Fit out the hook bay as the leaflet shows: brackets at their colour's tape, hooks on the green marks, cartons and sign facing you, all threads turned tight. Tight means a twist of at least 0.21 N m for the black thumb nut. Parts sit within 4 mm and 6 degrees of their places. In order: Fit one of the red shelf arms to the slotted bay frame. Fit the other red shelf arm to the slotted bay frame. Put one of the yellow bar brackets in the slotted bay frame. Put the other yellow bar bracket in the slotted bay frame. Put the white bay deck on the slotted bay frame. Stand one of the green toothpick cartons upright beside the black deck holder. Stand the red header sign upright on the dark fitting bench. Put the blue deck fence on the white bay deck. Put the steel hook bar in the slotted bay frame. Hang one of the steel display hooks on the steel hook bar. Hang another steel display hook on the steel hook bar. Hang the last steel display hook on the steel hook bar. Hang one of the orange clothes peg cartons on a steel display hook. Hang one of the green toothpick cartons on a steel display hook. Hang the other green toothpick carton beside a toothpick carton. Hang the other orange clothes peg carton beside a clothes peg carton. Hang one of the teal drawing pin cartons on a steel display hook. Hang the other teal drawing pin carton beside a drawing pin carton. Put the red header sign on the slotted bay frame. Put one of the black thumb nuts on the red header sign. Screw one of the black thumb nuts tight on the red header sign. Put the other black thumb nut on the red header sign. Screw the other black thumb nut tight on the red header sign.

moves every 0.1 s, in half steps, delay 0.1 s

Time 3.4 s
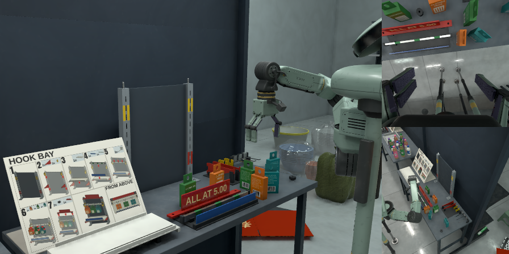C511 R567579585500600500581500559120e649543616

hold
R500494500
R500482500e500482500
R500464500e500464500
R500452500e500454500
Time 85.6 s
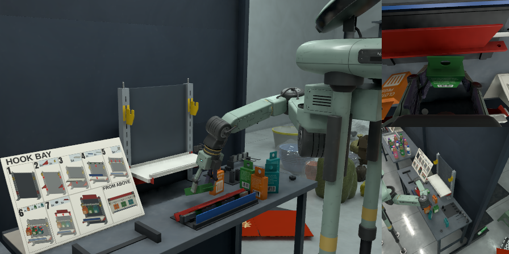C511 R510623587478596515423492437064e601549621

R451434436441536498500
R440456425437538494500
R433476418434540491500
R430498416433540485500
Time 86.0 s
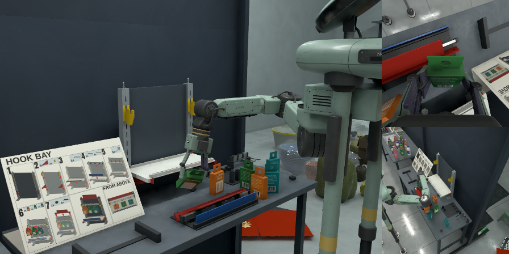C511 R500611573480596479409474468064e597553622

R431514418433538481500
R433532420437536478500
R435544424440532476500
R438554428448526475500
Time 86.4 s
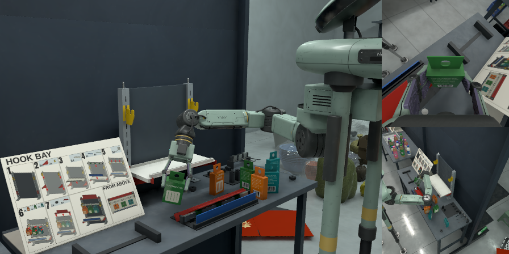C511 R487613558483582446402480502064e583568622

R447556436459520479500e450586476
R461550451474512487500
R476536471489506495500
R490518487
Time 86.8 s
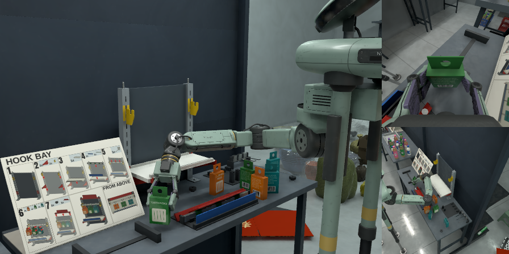C511 R476624545485565425402499519064e571585617

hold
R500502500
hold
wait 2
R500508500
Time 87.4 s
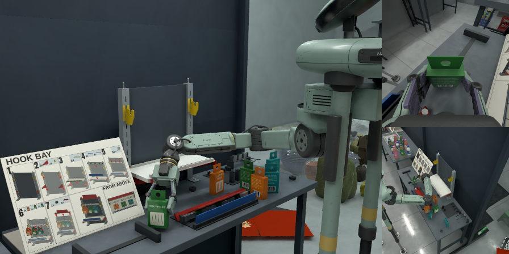C511 R474626543484564425402500520064e570586617

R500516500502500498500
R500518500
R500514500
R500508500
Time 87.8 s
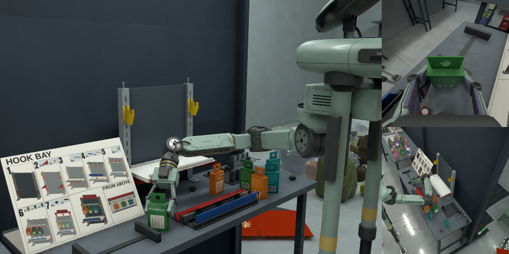C511 R474629543485565425402501520064e570587616

hold
hold
R500504500502500500515
hold
R500500500
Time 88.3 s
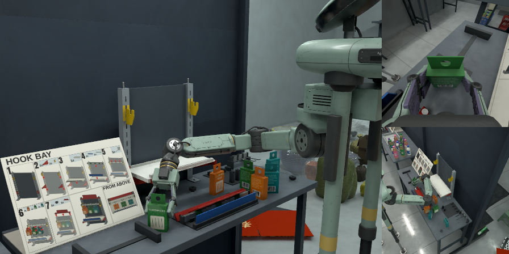C511 R474630543485565425402500520065e570587616

hold
hold
hold
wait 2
R505480520
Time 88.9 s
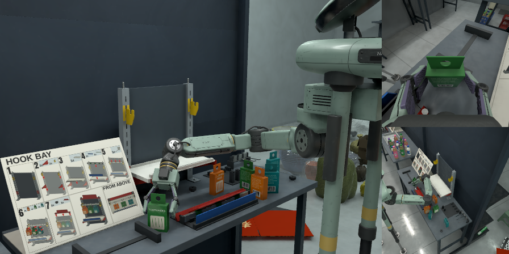C511 R474630543485565426402500520080e570587616

R507456539500498500500
R511440555503494504500
R516434560510488511500
R524442561522474525500
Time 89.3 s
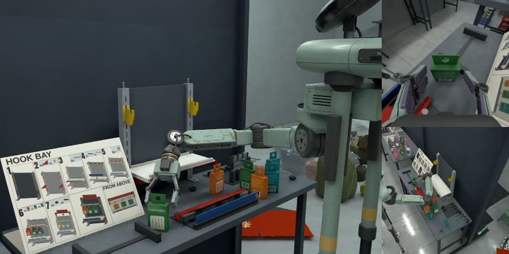C511 R475624549485565426402500519080e572583618

R533454554531458538500
R541464547536450544500
R545474538536448542500e536480509
R548482528535446538500e535488507
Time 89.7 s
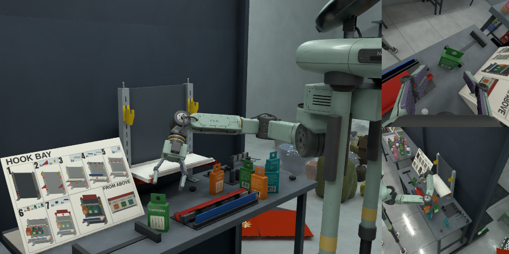C511 R483611563485576437404473489080e579575621

R552488523537442537500
R553494517537440533500
R554500515538438529500
R552504513536438526500
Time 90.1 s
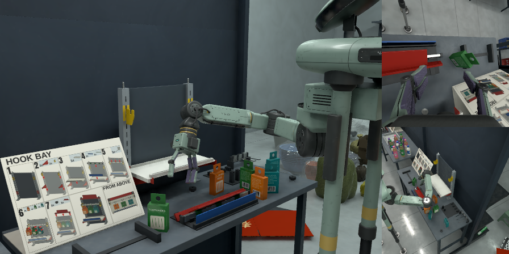C511 R492609567485586451425458449080e587572622

R552506511535438522500
R552508511537436519500
R552510511537434517500
R554514513536432513500
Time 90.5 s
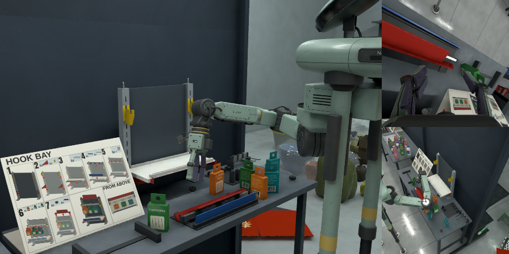C511 R505610570486595472471469409080e594568623

R552518515535434507500
R555522517537432505500
R555526519534432501500e534496499
R557530519534432499500
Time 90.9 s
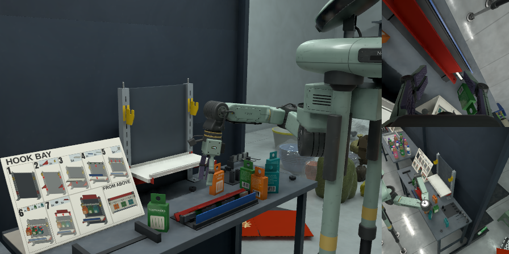C511 R516613574487599493522495403080e602565623

R555532521532438496500
R545528518524454495500
R530522512516470496500
R515514506508484497500
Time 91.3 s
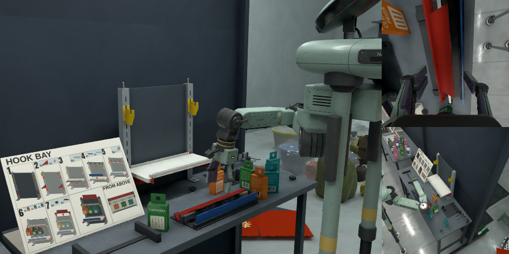C511 R527619577488599508559514421080e610564622

hold
hold
R500500500500500500500
hold
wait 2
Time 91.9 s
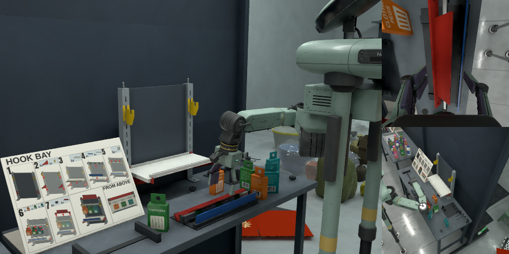C511 R530622579489599512568517428080e611564622

R500500500500500500462
hold
hold
hold
hold
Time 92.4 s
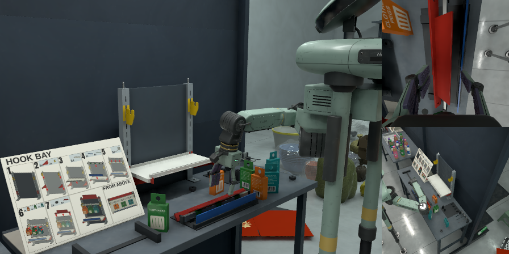C511 R530622579489599512568517428065e611564622

hold
hold
hold
hold
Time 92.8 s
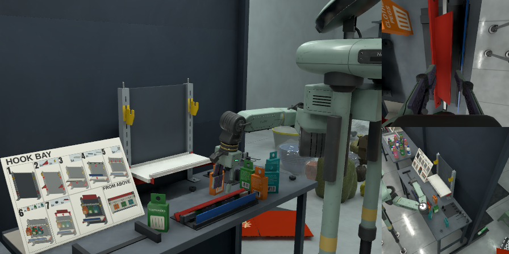C511 R530622579489599512568517428042e611564622

hold
R498508500
R496520503
R496530503
R497534504502500502500
R497532504
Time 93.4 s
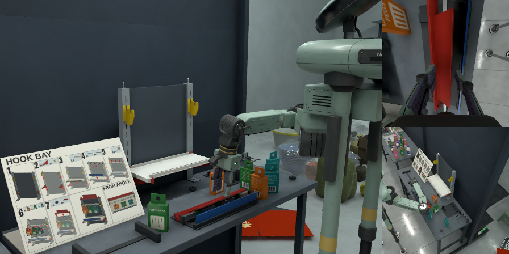C511 R529626579489599512568517428042e611566622

R497528504
R495520505
R493508507
R491498509
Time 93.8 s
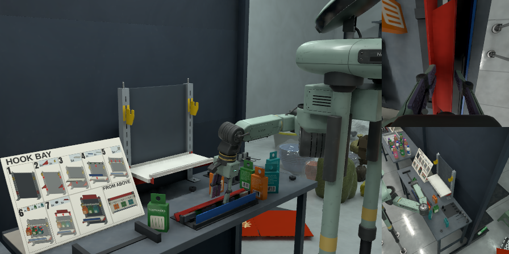C511 R528632580488598513567518428042e611569622

R489492511
R487490512
R487488512
R489490511
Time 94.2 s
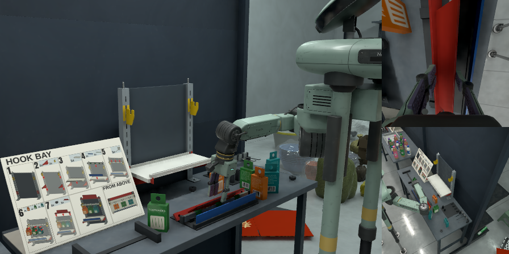C511 R526631582488598513567518428042e610568622

R490490513
R488492514
R489492511
R491494509
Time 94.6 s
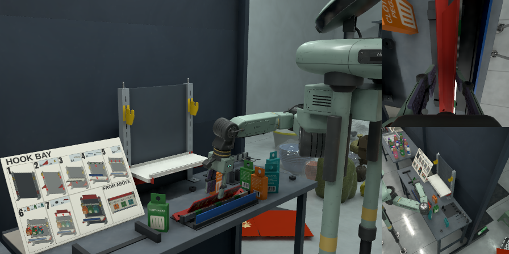C511 R524628585488598513567518428042e609567623

hold
hold
hold
hold
R500500500500500500460
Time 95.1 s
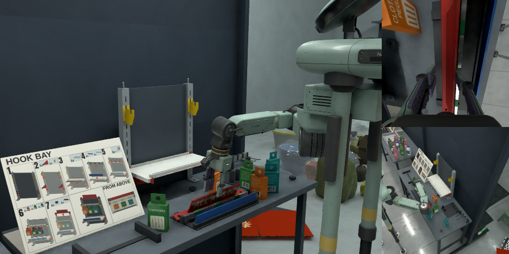C511 R522627586488598513567518428042e609566623

R500500500500500500460
R500500500500500500460
hold
hold
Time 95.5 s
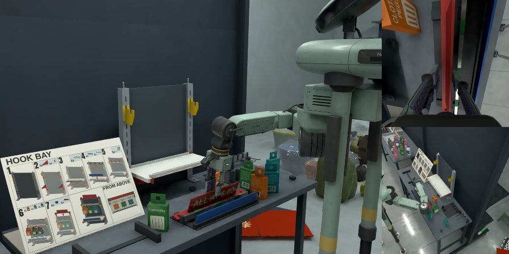C511 R522627586488598513567518428022e609566623

hold
hold
hold
hold
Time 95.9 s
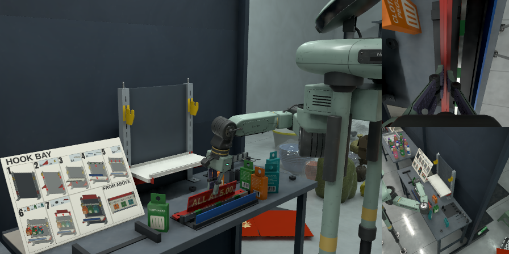C511 R522628586488598513567518428005e609566623

hold
R494488503495500495500
R489480506490500489500
R479484511488500487500
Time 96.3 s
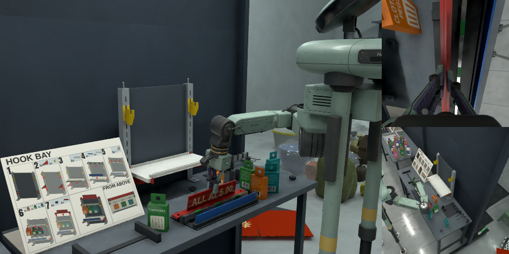C511 R522627586489599512568516428004e608566623

R474494516489500489500
R478502515491500493500
R483508512493500495500
R491514507e490516501
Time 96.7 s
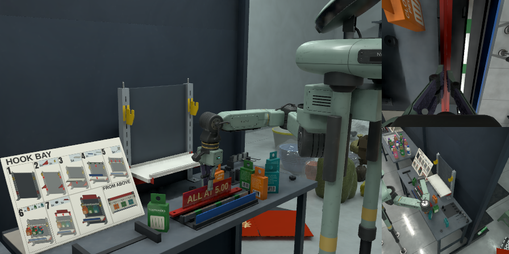C511 R517625590498600503569503427004e602565623

R496516503
R500510500500500500500
hold
hold
R500506500500500500518
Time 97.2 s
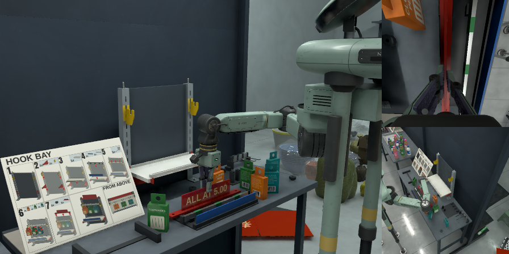C511 R516627590499600502569502427004e601568623

hold
hold
hold
hold
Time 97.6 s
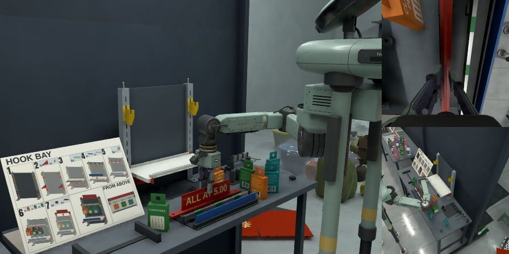C511 R516628590499600502569502427014e600568623

hold
hold
hold
R500472500
R502446498
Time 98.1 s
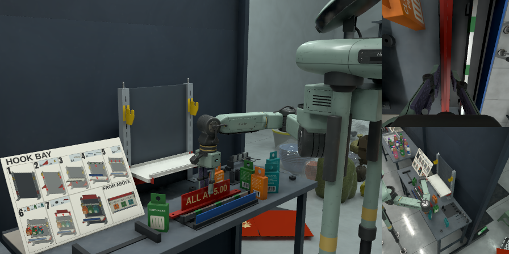C511 R516628590499600502569502427024e601568623

R509438491
R521450479500500498500
R541474458
R557500440498500498500
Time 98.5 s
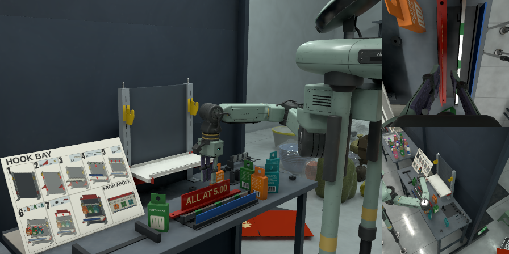C511 R519616587499600502569502427024e601562623

R562524433
R558538436496500499500
R544536454
R530528470e510522499
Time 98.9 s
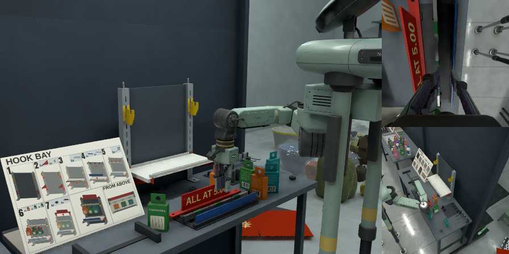C511 R532621573499600501569501427024e607563623

R512516486
R503506496500500498500
hold
hold
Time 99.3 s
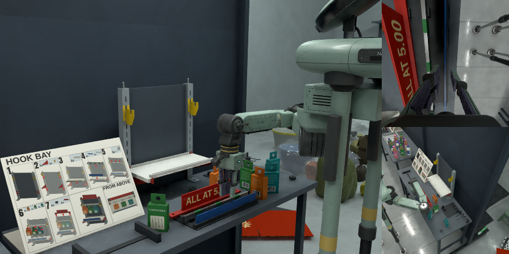C511 R534624571500600500569500427024e608566623

hold
R500518500
R500536500
R500544500
R500544502
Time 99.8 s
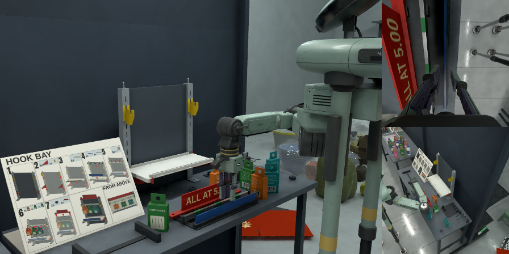C511 R534628571501600500569500427024e608567623

R500536500
R500528500500502500500
R500514500
R500504500
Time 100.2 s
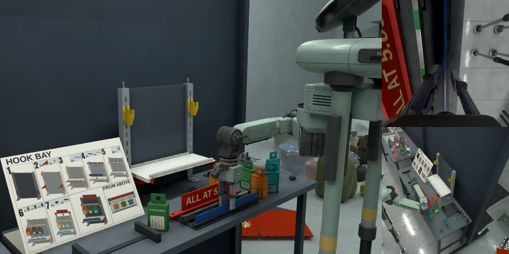C511 R534635571501600500568500427024e608571623

hold
hold
R500500500500500500476
hold
hold
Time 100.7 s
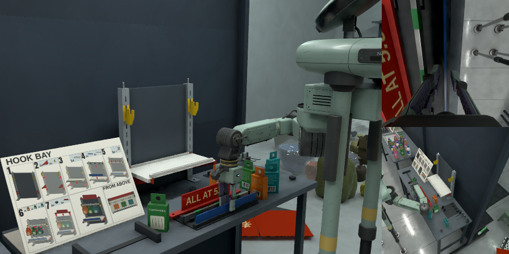C511 R534636571501600500568500427023e608572623

hold
hold
hold
hold
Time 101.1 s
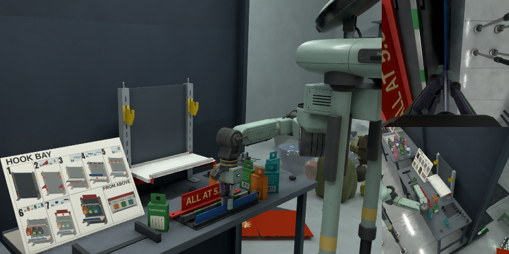C511 R534636571501600500568500427003e608571623

hold
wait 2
R498472502
R495442507
R483422520498500502500
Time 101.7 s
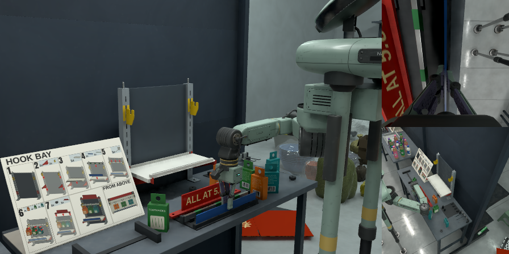C511 R534634571501600500568500427003e608570623

R470416534496500503500e500470500
R458416546497500504500e498472500
R451422553497500504500e486476500
R445430558497500504500e484480502
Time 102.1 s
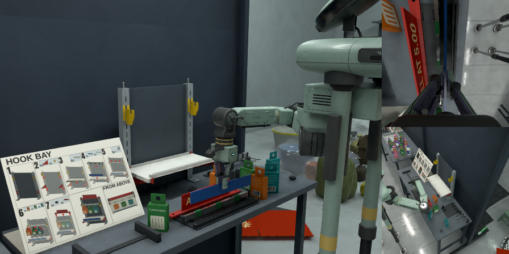C511 R530619576499600498568500427003e608563623

R442436562497500506500
R440442564497500506500
R440448564497500506500
R435454569497500506500
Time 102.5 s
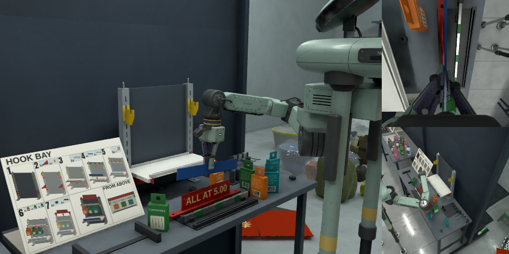C511 R517603590495600495568500427003e604559623

R431464574497500506500
R431480574497500506500
R437492569
R449502555501502504500
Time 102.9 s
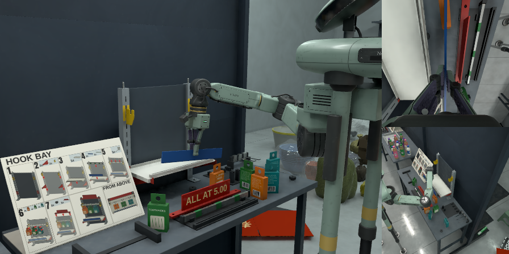C511 R502595605491599491568500427003e595557623

R468508534
R484506518
hold
hold
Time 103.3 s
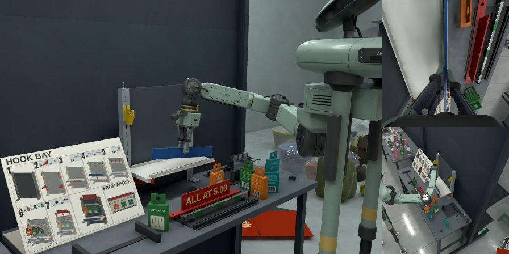C511 R494596614489599491568501426003e589557622

hold
hold
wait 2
R500510498500498500500
R500520498
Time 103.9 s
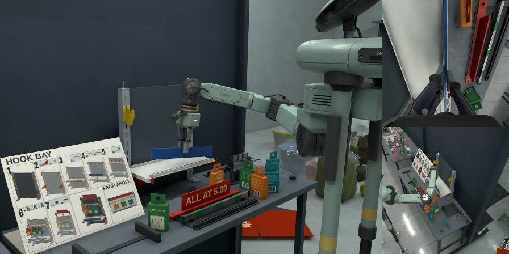C511 R494596614489599491568501426003e589557622

R500518500500498500500
R500508502
R497504504
R495506507
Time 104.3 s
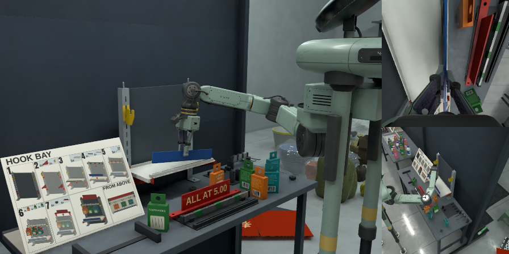C511 R494599614490599492569501427003e589558622

R499514504500500500500
R504522501503500496500
R504526499509498491500
R502524498511500489500
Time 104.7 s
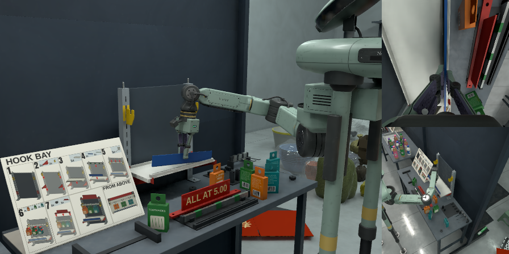C511 R494602615491599492569501427003e588559622

R498518498509500491500
R498514498507500493500
R498512498
R498512498504500497500
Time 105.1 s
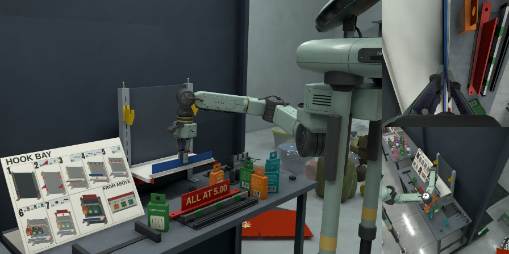C511 R494606614498600500569501427003e585558622

hold
R500506498
hold
hold
R500506500500500498518
